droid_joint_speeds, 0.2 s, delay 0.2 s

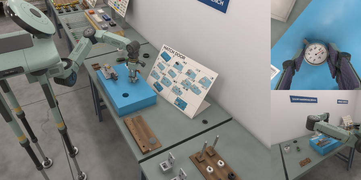R joints -44 111 81 108 67 92 -20, 667 -109 122, 1 0 -100, -72 -69 0, 48. Torso joints 608. Base. Camera 149 -1147 1042, 34 66 -67, 89 -46 0

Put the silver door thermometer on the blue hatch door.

[0.00, -0.03, 0.04, 0.03, 0.04, -0.03, -0.01, 0.68, 0.000, 0.000, 0.000, 0.00]
